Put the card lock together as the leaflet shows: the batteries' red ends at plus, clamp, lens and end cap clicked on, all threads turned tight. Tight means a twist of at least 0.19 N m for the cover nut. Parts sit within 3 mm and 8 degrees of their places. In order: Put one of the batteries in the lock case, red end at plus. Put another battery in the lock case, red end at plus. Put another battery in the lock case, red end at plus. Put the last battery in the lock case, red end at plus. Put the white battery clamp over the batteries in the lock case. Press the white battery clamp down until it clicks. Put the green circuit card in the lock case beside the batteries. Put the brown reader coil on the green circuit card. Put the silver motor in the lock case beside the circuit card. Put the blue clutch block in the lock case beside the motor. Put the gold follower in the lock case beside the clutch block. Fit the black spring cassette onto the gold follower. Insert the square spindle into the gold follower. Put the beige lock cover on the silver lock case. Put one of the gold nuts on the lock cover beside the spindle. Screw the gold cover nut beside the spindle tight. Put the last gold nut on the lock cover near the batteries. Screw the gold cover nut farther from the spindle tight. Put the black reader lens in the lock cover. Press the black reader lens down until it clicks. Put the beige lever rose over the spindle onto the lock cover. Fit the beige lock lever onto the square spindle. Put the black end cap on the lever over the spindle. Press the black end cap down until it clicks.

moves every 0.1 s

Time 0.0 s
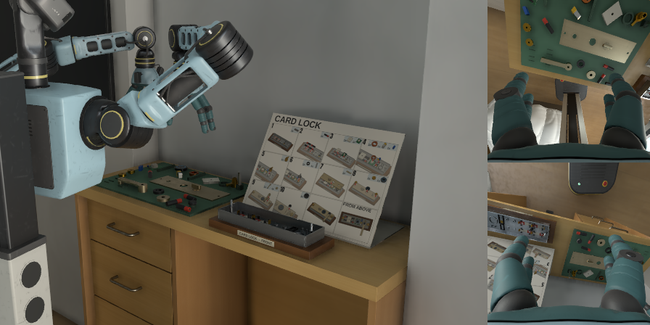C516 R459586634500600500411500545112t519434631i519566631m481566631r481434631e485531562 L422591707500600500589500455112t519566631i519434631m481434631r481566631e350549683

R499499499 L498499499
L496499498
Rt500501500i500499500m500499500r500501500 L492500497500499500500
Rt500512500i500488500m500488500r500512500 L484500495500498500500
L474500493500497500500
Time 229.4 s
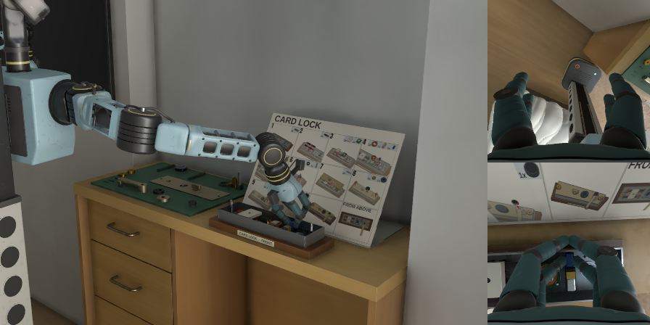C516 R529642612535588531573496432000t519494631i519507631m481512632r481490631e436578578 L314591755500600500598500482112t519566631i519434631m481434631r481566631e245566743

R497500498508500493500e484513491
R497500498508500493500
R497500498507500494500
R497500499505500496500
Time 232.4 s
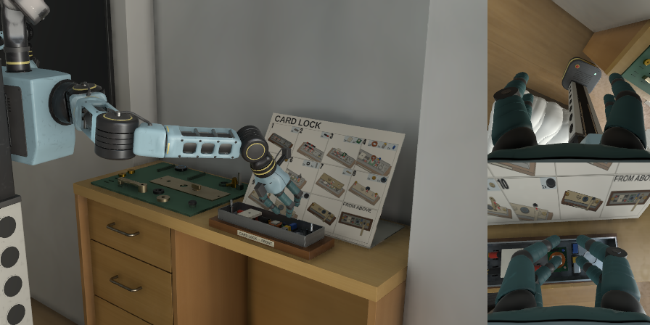C516 R521632611539584537572497431025t519479631i519520631m481520632r481479631e426579572 L314591754500600500598500482112t519566631i519434631m481434631r481566631e245566743

R455468542482499519500e509470504
R447468549478499523500e518473510
R445471551477499524500e528480517
R449475547479500522500e531486520
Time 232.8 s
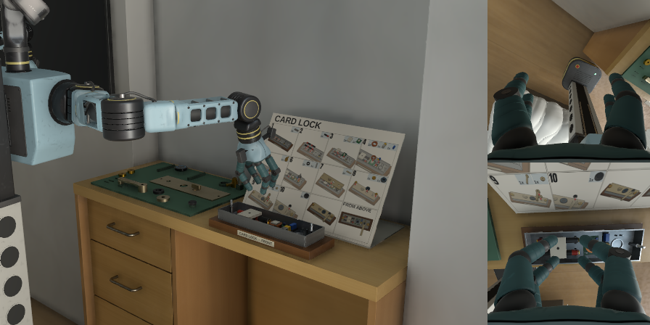C516 R504622625517597516574498433031t519477631i519523631m481523631r481477631e430569574 L314591755500600500598500482112t519566631i519434631m481434631r481566631e245566743

R456480540482500520500e531493521
R467485529486500515500
R477490519490499511500
R487495510
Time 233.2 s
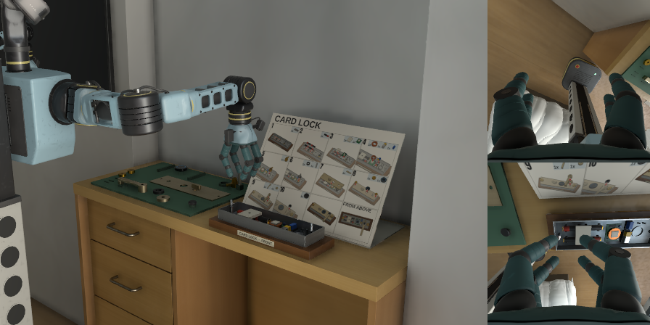C516 R494618634502600501574499433031t519477631i519523631m481523631r481477631e438568580 L314591755500600500598500482112t519566631i519434631m481434631r481566631e245566743

hold
hold
hold
hold
B498496502
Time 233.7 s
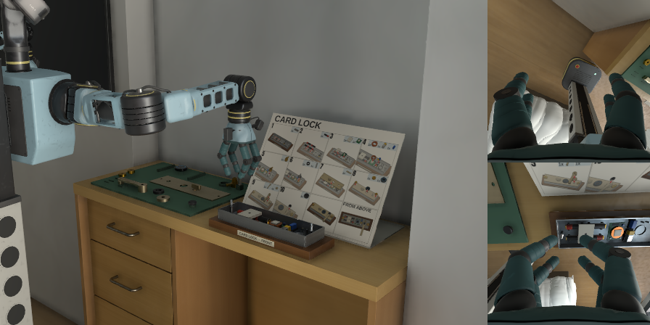C516 R493617635500600500574500433031t519477631i519523631m481523631r481477631e439568581 L314591755500600500598500482112t519566631i519434631m481434631r481566631e245566743

B491486509
B482473517
R501501495 B476462524
B473457526
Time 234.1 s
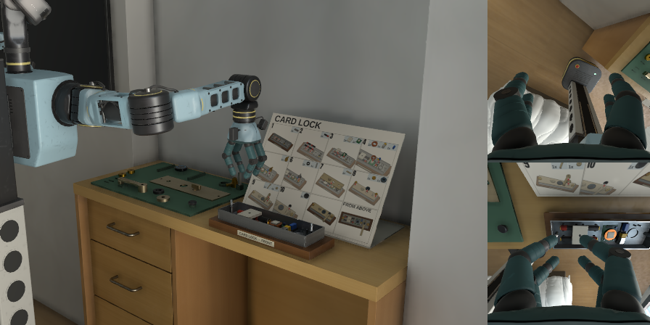C516 R497617632501600499577499436031t519477631i519523631m481523631r481477631e447568574 L314591744500600500599500486112t519566631i519434631m481434631r481566631e246566728

B475460524
B481470518
B490484510
hold
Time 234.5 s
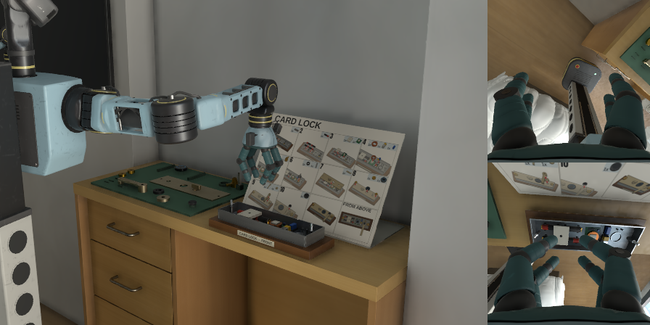C516 R506618625500600500581500441031t519477631i519523631m481523631r481477631e458568567 L317590726500600501600500491112t519566631i519434631m481434631r481566631e248566709

hold
hold
hold
hold
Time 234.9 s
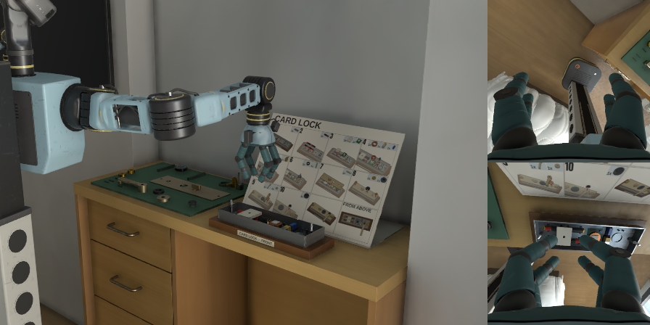C516 R505617627500600499581499441031t519477631i519523631m481523631r481477631e457568567 L316591728500600500600500492112t519566631i519434631m481434631r481566631e248566710

hold
hold
hold
R492500513501495499500t500502500i500498500m500499500r500502500
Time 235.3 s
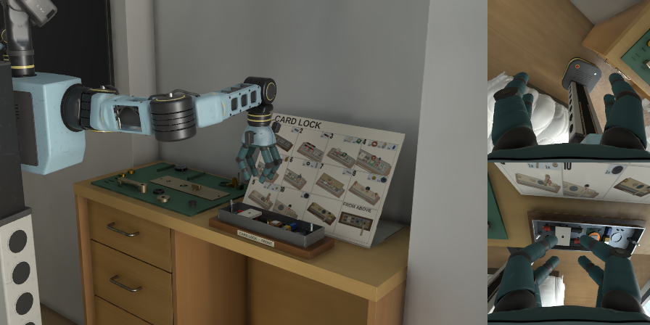C516 R505617626500600500581500441031t519477631i519523631m481523631r481477631e457568567 L316591728500600500600500492112t519566631i519434631m481434631r481566631e248566710

R486503527502490499500
R479505545503483498500
R475506558504479498500
R473507567505476498500
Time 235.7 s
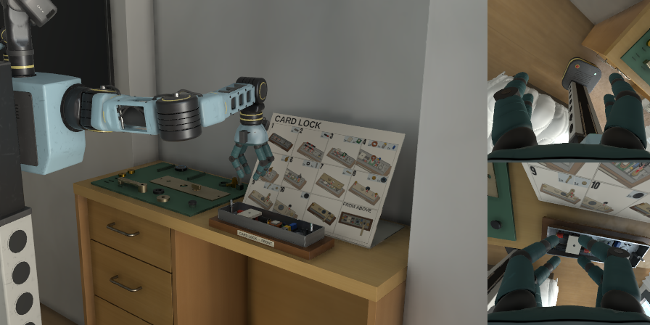C516 R500619638502600502589499454027t519479631i519521631m481522631r481479631e461568571 L316591728500600500600500492112t519566631i519434631m481434631r481566631e248566710

R474508570506475498500
R476509572507475498500
R479509572507474499500
R482510573507474499500
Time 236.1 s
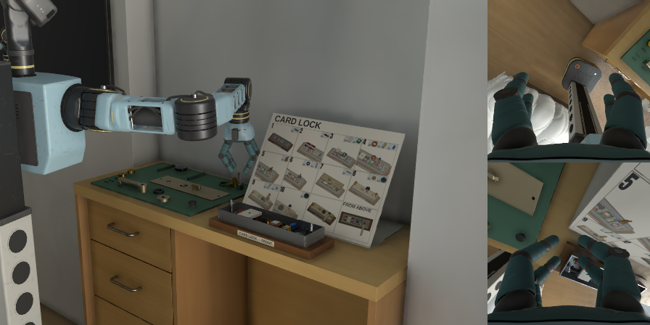C516 R492622662502600509598500480027t519479631i519521631m481522631r481479631e470571584 L316591728500600500600500492112t519566631i519434631m481434631r481566631e248566710

R485510574507474500500
R488511575507475500500
R491512575507475500500e514512561
R494513575507475500500
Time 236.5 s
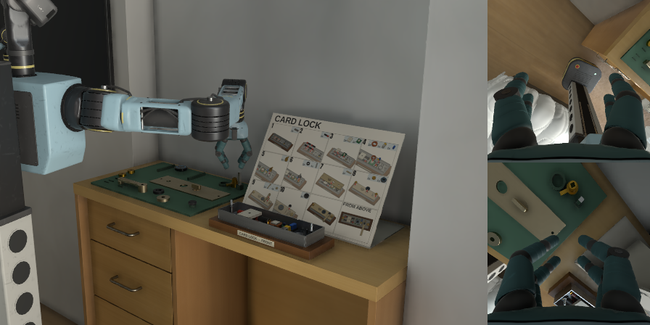C516 R488626686498599515600501509027t519479631i519521631m481522631r481479631e476576603 L316591728500600500600500492112t519566631i519434631m481434631r481566631e248566710

R497514574507475500500
R499515566506478500500
R500515555506481501500
R501514538504487500500
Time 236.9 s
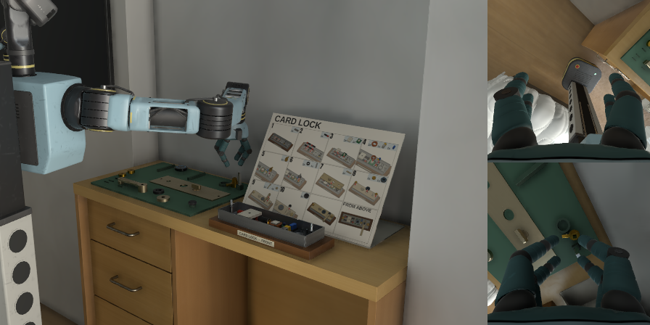C516 R487630709492598520594501534027t519479631i519521631m481522631r481479631e476579623 L316591728500600500600500492112t519566631i519434631m481434631r481566631e248566709

R501512523503492500500
R501510511
R501507504
R501505500
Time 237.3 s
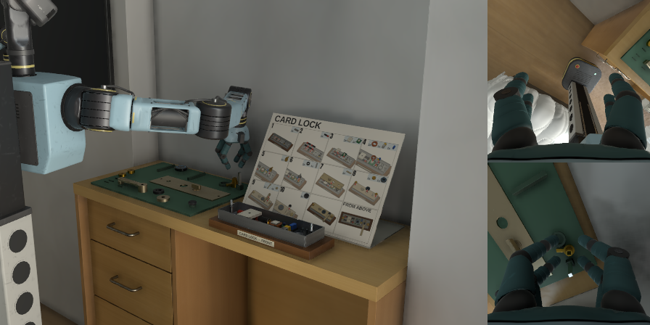C516 R487634715490597521591501541027t519479631i519521631m481522631r481479631e475581629 L316591728500600500600500492112t519566631i519434631m481434631r481566631e248566709

hold
R500501499
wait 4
R500500498
hold
